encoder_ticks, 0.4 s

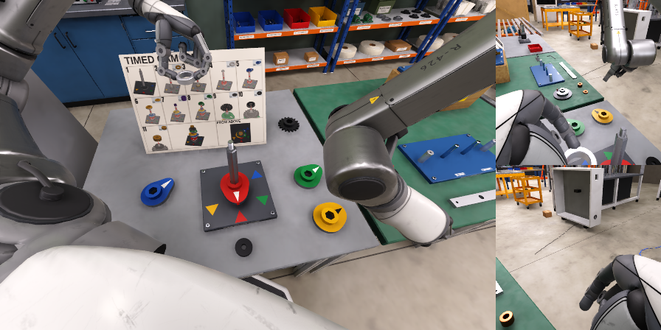R joints 128 31 -122 132 -75 84 51, 386 -196 155, 51 -24 -82, -43 -90 0, 34, tips 14 16 125, 17 86 127, 6 47 80, -11 43 71. L joints 43 81 -9 112 141 -91 1, 440 303 297, -51 -23 -83, -42 91 1, 19, tips 16 -26 122, 19 -74 123, 7 -49 67, -11 -47 60. Torso joints 629. Base. Head 22 53. Camera 123 30 519, 55 23 -80, 38 -93 0
3500,2406,661,3548,1194,3006,2628,34,14,16,125,17,86,127,6,47,80,-11,43,71,2542,2968,1947,3323,3648,1013,2055,19,16,-26,122,19,-74,123,7,-49,67,-11,-47,60,629,0,0,2048,2302,2652

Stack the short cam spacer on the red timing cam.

3499,2405,661,3548,1193,3005,2628,34,14,16,124,17,86,127,7,47,80,-11,43,72,2554,2892,1907,3465,3627,1076,2092,5,18,-46,117,21,-54,115,7,-49,68,-11,-46,60,629,0,0,2048,2301,2652
